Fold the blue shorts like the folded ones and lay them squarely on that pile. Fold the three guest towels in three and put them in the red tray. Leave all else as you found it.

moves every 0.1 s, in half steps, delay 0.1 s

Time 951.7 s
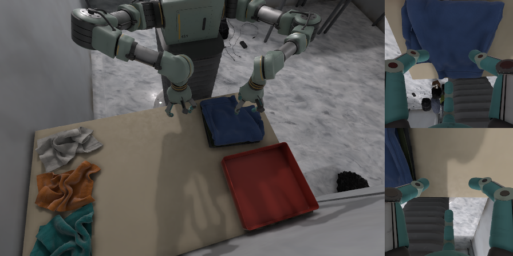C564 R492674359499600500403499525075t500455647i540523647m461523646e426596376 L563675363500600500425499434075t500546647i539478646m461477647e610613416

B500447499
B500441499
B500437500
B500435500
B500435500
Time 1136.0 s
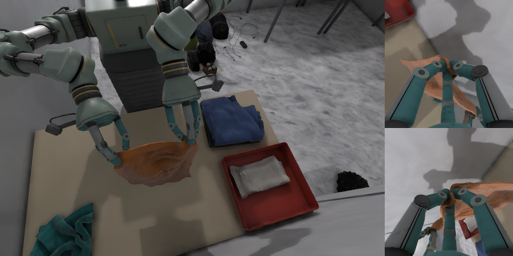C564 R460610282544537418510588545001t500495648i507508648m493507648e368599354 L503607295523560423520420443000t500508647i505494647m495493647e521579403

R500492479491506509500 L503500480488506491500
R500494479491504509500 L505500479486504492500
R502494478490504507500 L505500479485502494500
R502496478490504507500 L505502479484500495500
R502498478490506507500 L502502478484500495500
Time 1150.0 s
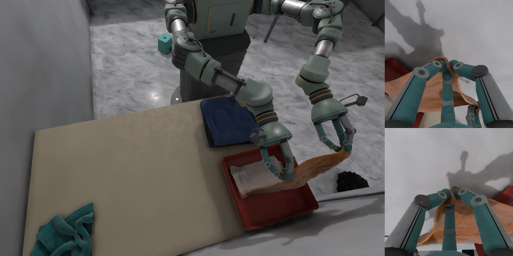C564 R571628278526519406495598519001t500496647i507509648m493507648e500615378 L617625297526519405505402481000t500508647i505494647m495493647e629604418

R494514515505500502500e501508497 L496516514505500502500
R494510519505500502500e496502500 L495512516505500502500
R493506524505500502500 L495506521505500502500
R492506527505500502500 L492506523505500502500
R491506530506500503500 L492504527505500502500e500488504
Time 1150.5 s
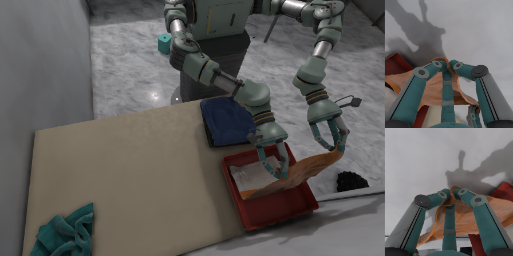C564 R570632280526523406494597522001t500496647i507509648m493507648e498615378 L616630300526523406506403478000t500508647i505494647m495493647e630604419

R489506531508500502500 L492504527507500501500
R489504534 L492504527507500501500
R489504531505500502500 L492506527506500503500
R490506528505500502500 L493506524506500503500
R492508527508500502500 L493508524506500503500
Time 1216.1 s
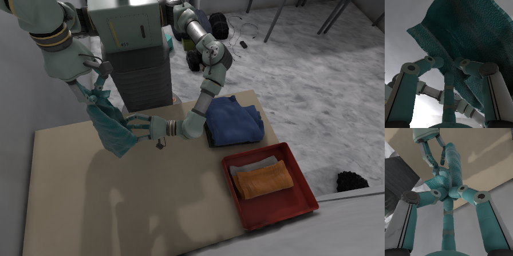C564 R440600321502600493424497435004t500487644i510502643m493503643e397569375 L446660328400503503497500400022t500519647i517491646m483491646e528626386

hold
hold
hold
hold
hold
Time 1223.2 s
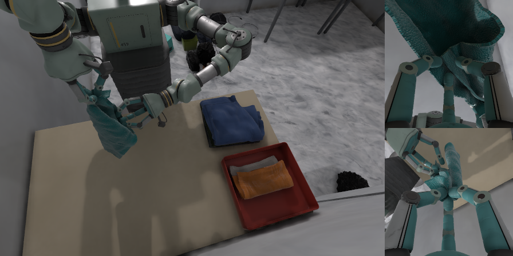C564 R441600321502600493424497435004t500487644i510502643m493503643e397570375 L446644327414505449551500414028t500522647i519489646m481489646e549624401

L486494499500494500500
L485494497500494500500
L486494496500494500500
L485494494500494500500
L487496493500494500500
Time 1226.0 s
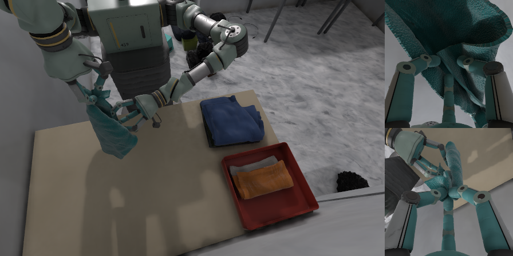C564 R440600321502600493424497435004t500487644i510502643m493503643e398570375 L442643323419505442558499419034t500525647i522487646m479488646e544617397

L504500520501504502500
L502498520500504500500
L500500521500506500500
L499500519
L497500520500506500500
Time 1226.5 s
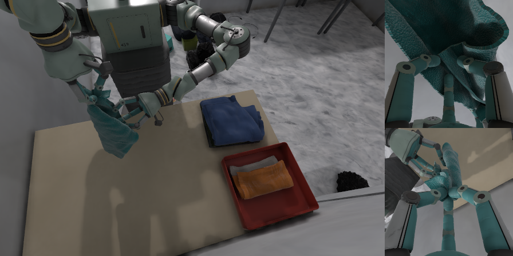C564 R441600321502600493424497435004t500487644i510502643m493503643e398570375 L444643326417505445555500417034t500525647i522487646m479487646e547620400

L495500521
L494500519500506500500
L491498516
L486498512500504500500
L482496510
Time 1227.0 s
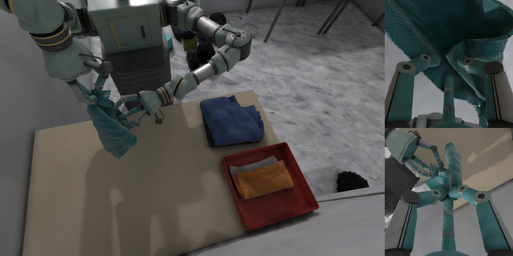C564 R441600321502600493424497435004t500487644i510502643m493503643e398570375 L444644330415505448552500415034t500525647i522487646m479487646e549624401

L485496506
L489496504
hold
L494498506
hold
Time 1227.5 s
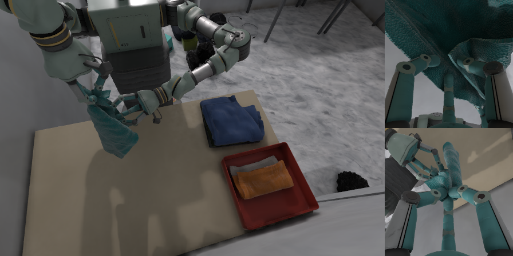C564 R440600321502600493424497435004t500487644i510502643m493503643e398570375 L442643330414505449551501414034t500525647i522487646m479487646e548623400

hold
hold
L497498504500502500500
hold
hold
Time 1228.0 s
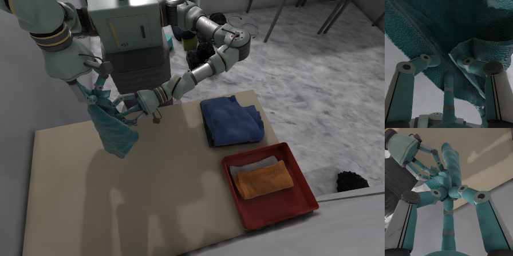C564 R440600321502600493424497435004t500487644i510502643m493503643e398570375 L441644330414505449551500414034t500525647i522487646m479487646e548623400

hold
L496496505
hold
hold
hold
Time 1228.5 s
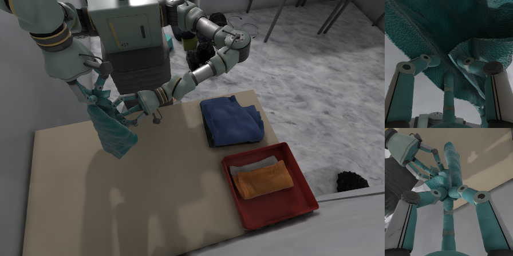C564 R441600321502600493424497435004t500487644i510502643m493503643e398570375 L442644330414505450551501414034t500525647i522487646m479487646e548625400

hold
hold
hold
hold
hold
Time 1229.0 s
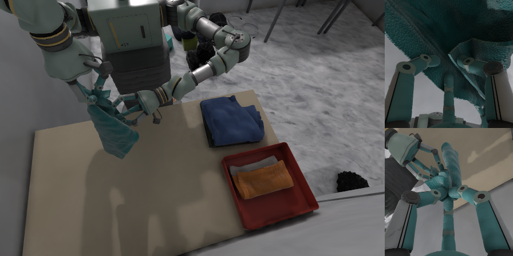C564 R441600321502600493424497435004t500487644i510502643m493503643e398570375 L442644330414505450551501414034t500525647i522487646m479487646e548625400

hold
hold
hold
hold
hold
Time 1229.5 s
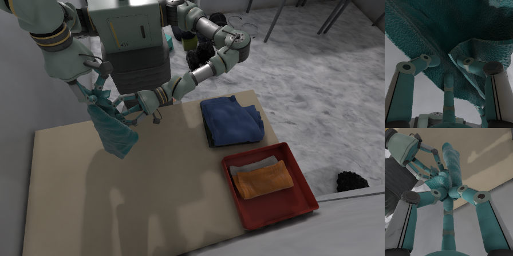C564 R441600321502600493424497435004t500487644i510502643m493503643e398570375 L442644330414505450551501414034t500525647i522487646m479487646e548625400

hold
hold
hold
hold
hold
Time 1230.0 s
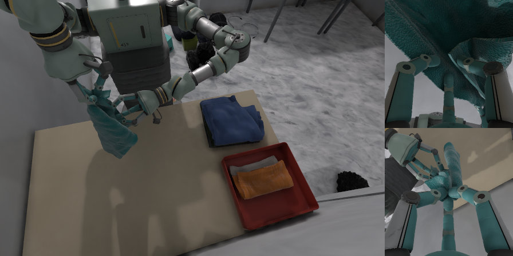C564 R441600321502600493424497435004t500487644i510502643m493503643e398570375 L442644330414505450551501414034t500525647i522487646m479487646e548625400

hold
hold
hold
hold
hold
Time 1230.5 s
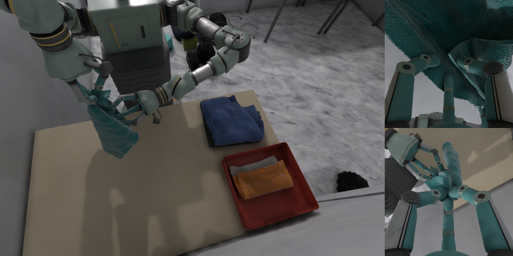C564 R441600321502600493424497435004t500487644i510502643m493503643e398570375 L442644330414505450551501414034t500525647i522487646m479487646e548625400

hold
hold
hold
hold
hold
hold
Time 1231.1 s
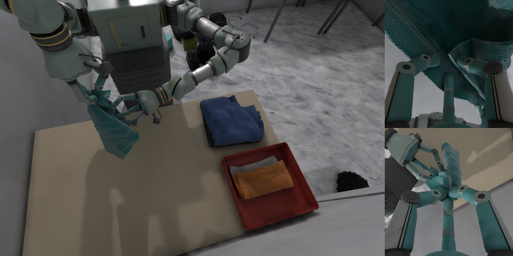C564 R441600321502600493424497435004t500487644i510502643m493503643e398570375 L442644330414505450551501414034t500525647i522487646m479487646e548625400

hold
hold
hold
hold
hold
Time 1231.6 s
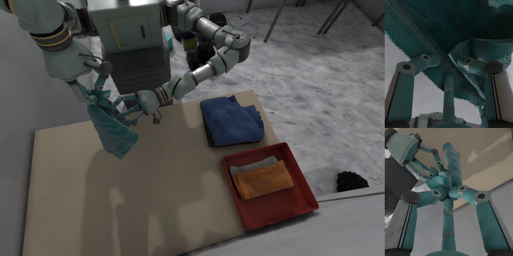C564 R441600321502600493424497435004t500487644i510502643m493503643e398570375 L442644330414505450551501414034t500525647i522487646m479487646e548625400

hold
hold
hold
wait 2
L496496505500496500500t500499500i499501500m501501500
L495496503500494500500t500491496i489506495m511506495
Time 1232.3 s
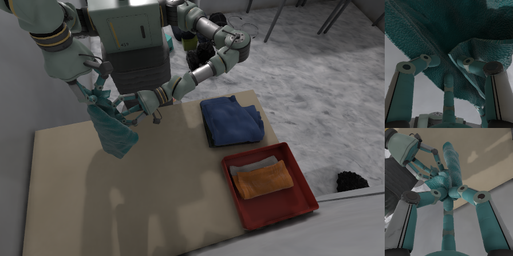C564 R441600321502600493424497435004t500487644i510502643m493503643e398570375 L442644330414505449551501414034t500525647i522487646m479487646e548625400

L490494503500488500500t500483492i479512489m521512489
L492496498499482498500t500479490i475514485m525514485
L492494493499478498500t500486494i483509491m516510491
L494498489499476498500t500493498i494504497m506504498
L492496489500478500500t500497500i498502500m501501501
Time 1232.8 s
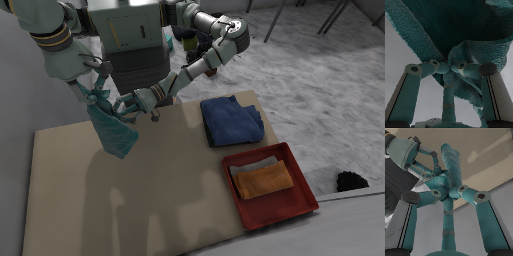C564 R440600321502600493424497435004t500487644i510502643m493503643e398570375 L441643329420505440560500420000t500511642i506496639m495497639e543613398

L492496489500478500500t500499501i500500502m499499502
L491496491499482498500t500500501i502499503m497499503
L492496493499486498500t500501501i503499503m496498503
Lt500502502i503498503m496498503
Li503498502m496498503
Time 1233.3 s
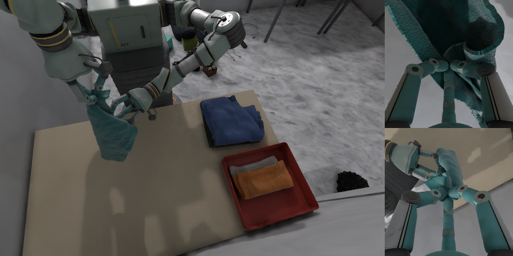C564 R440600321502600493424497435004t500487644i510502643m493503643e398570375 L439643326429505429571499429006t500512644i509495643m492495643e536605396

L499498503t500502502i503498502m497498502
hold
hold
Lt500507501i506497502m493496502
Li506497501
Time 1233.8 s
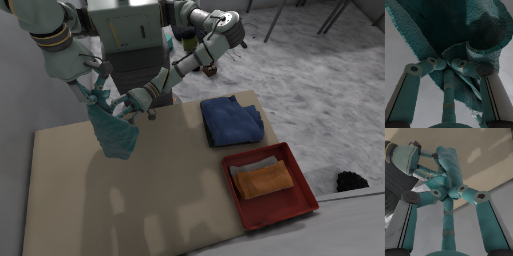C564 R440600321502600493424497435004t500487644i510502643m493503643e398570375 L439643326430505429571499430012t500514646i512493645m488493645e535604395

hold
hold
hold
hold
hold
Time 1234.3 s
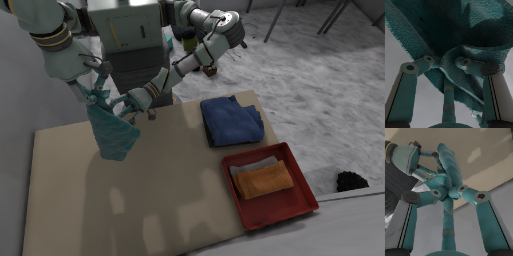C564 R440600321502600493424497435004t500487644i510502643m493503643e398570375 L439643326430505429571499430026t500521647i518490646m482490647e535605395

hold
hold
hold
hold
hold
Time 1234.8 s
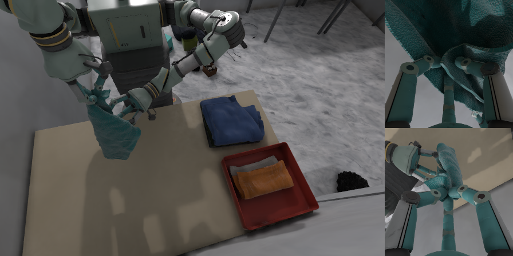C564 R440600321502600493424497435004t500487644i510502643m493503643e398570375 L439643326430505429571499430026t500521647i518490646m482490647e535605395

hold
hold
hold
hold
hold
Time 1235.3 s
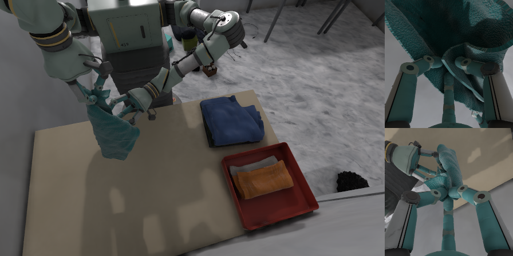C564 R440600321502600493424497435004t500487644i510502643m493503643e398570375 L439643326430505429571499430026t500521647i518490646m482490647e535605395

hold
hold
hold
hold
hold
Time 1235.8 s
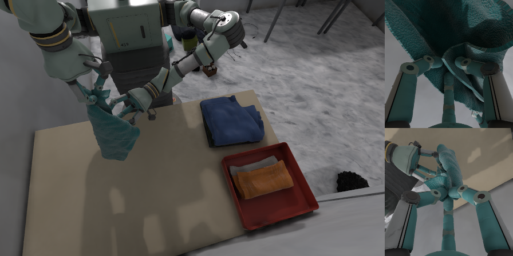C564 R440600321502600493424497435004t500487644i510502643m493503643e398570375 L439643326430505429571499430026t500521647i518490646m482490647e535605395

hold
hold
hold
hold
hold
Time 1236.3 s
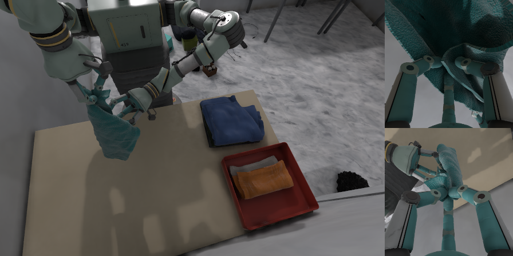C564 R440600321502600493424497435004t500487644i510502643m493503643e398570375 L439643326430505429571499430026t500521647i518490646m482490647e535605395

hold
hold
hold
hold
hold
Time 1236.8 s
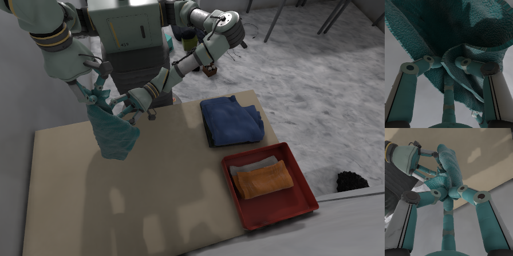C564 R440600321502600493424497435004t500487644i510502643m493503643e398570375 L439643326430505429571499430026t500521647i518490646m482490647e535605395

hold
hold
hold
hold
hold
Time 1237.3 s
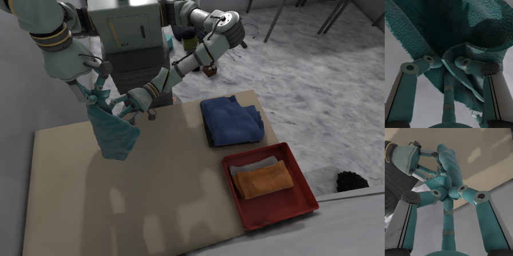C564 R440600321502600493424497435004t500487644i510502643m493503643e398570375 L439643326430505429571499430026t500521647i518490646m482490647e535605395

hold
hold
hold
hold
hold
hold
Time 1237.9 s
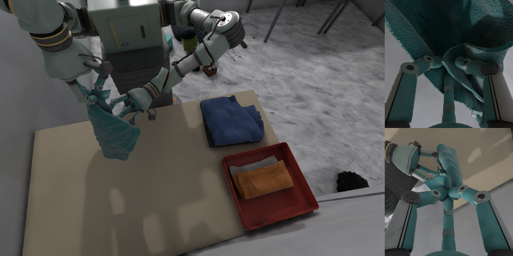C564 R440600321502600493424497435004t500487644i510502643m493503643e398570375 L439643326430505429571499430026t500521647i518490646m482490647e535605395

hold
hold
hold
Lt500494500i496502500m505503500
hold
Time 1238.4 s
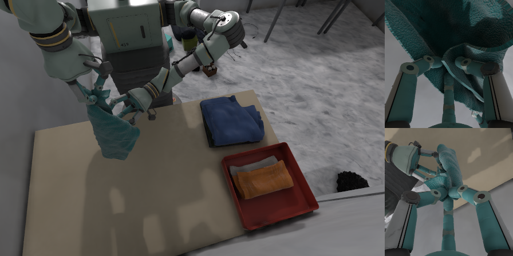C564 R440600321502600493424497435004t500487644i510502643m493503643e398570375 L439643326430505429571499430026t500521647i518490646m482490647e535605395

Lt500494500i496502500m505503500
Lt500494500i496503500m505503500
Lt500495500i496503500m505503500
Lt500494500i496503500m505503500
Lt500494500i495502500m506503500
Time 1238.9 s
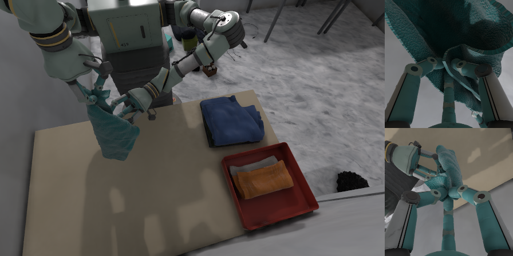C564 R440600321502600493424497435004t500487644i510502643m493503643e398570375 L439643326430505429571499430011t500512647i513493647m488493647e535605395

Lt500494500i495502500m506503499
Lt500493499i494503500m507504499
Lt500495498i494504499m504503498
Lt500497498i493505499
Lt500494497i495503497m505504497
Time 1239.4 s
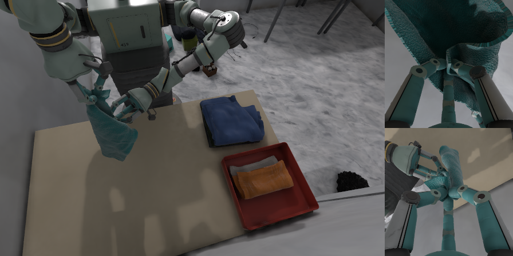C564 R440600321502600493424497435004t500487644i510502643m493503643e398570375 L439643326430505429571499430006t500510649i509494649m491494649e535605395

Lt500485493i485509490m517511490
Lt500475486i474516479m528517479
Lt500469479i466521469m536522468
hold
Li468521470
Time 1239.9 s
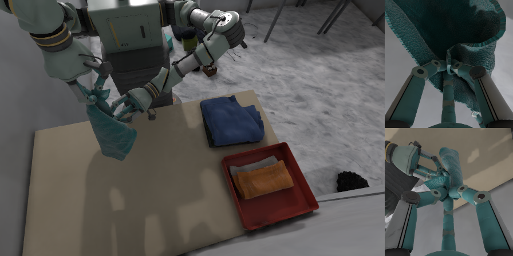C564 R440600321502600493424497435004t500487644i510502643m493503643e398570375 L439643326430505429571499430002t500508648i506494648m492494648e535605395

hold
hold
hold
hold
hold
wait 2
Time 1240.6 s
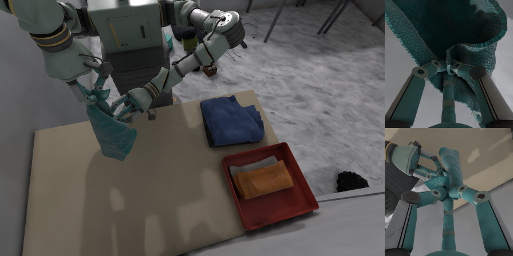C564 R440600321502600493424497435004t500487644i510502643m493503643e398570375 L439643326430505429571499430002t500508648i506493648m492494648e535605395

hold
hold
hold
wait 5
L501496502
R499500503497498499500 L504496500501498497500
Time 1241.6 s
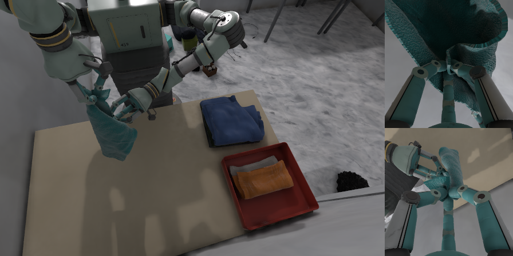C564 R440600321502600493424497435004t500487644i510502643m493503643e398570375 L439643326430505429571499430002t500508648i506493648m492494648e535605395

R501500502496494500500 L510494497501498493500
R500500500491492500500 L516494496499496489500
R501500497488488500500i473488480 L521492493499494485500e493464513
R502500495486486499500 L529492491497494481500e490458515
R503500494486484499500e481506490 L530490488497494479500e489454517
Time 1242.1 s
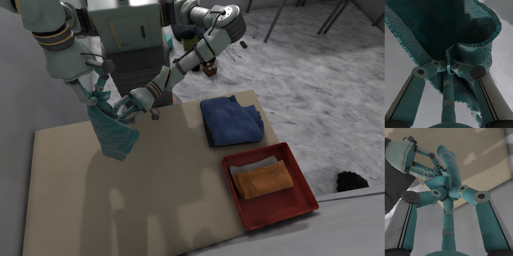C564 R441601320502599488427494432004t500487644i510502643m493503643e395569376 L442642325432509427572495431002t500508648i506493647m492494648e535601397

R505500493485484497500 L532490487497494479500
R505502493485484497500 L532490487499492478500e493466517
R505502493485484497500 L532490487497492479500e498472517
R505502493486484499500 L533488489498492480500
R504500491487486500500 L533488489499494482500
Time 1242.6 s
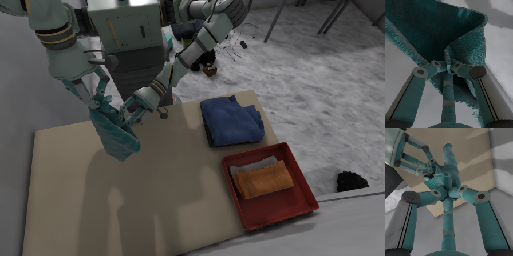C564 R442601317506597477437486424004t500487644i510502643m493503643e389569375 L450641321438519424574481436002t500508648i505493647m492494648e533591401

R506500490487488500500 L534488488499494482500e499478514
R506502490487488500500 L532488487498494483500e502486512
R506502490487488500500 L534488486498494483500
R504502491487488500500 L532486487498494483500
R504500491487488500500 L533486489498494483500
